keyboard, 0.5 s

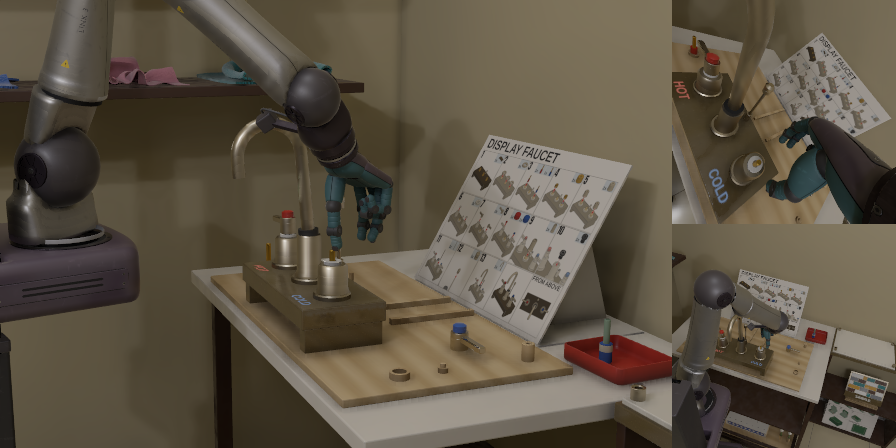R 24 310 1421, 0 100 0, 60 0 80, 58, tips 16 10 125, 24 83 126, 6 84 126, -10 40 66, -22 39 59. Base. Camera 479, 0 20 98, 100 0 0

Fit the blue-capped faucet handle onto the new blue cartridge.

> d99 f56 s24
